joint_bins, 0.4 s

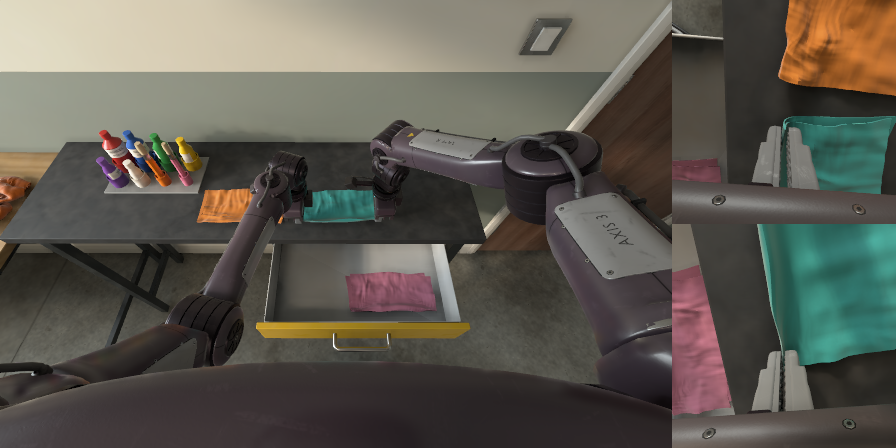R joints 77 10 -115 48 -59 6 44, 591 -121 877, 4 0 -100, 100 -1 4, 2. L joints 27 -5 -12 62 -6 -86 -71, 586 104 877, 4 0 -100, 100 -1 4, 5. Torso joints 871. Base. Head 0 57. Camera 129 0 1568, 53 0 -85, 0 -100 0

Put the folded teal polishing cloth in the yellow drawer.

143 128 126 134 115 141 131 0 135 125 134 136 125 106 127 1 129 128 128 128 128 128
